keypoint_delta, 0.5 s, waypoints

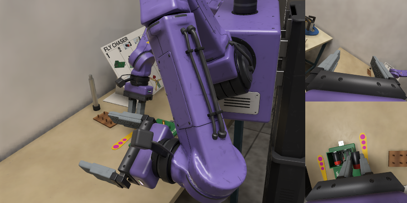R -108 579 944, -20 94 -28, -82 0 57, 25. L -114 322 449, -85 7 52, 45 -43 78, 94. Base. Camera 670, -4 48 88, 100 8 0

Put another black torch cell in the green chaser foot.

R526516470484499513523500484 L500500500 B500500500
